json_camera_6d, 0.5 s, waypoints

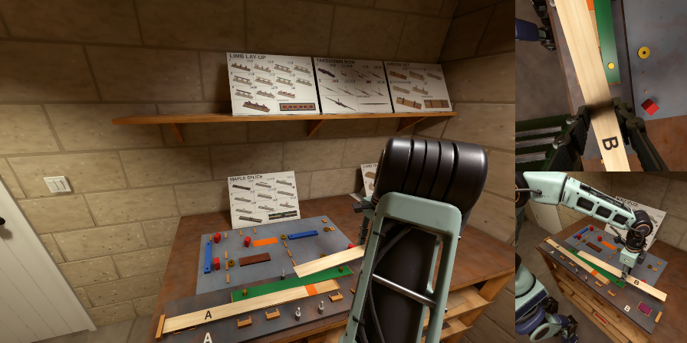R 403 270 628, -1 92 39, -33 -37 87, 37. Base. Camera 691, 0 -92 -39
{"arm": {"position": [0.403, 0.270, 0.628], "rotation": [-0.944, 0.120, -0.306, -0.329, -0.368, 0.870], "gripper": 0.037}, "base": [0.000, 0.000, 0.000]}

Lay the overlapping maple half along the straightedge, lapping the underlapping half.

{"arm": {"position": [0.417, 0.364, 0.667], "rotation": [-0.973, 0.082, -0.218, -0.233, -0.378, 0.896], "gripper": 0.026}, "base": [0.000, 0.000, 0.000]}
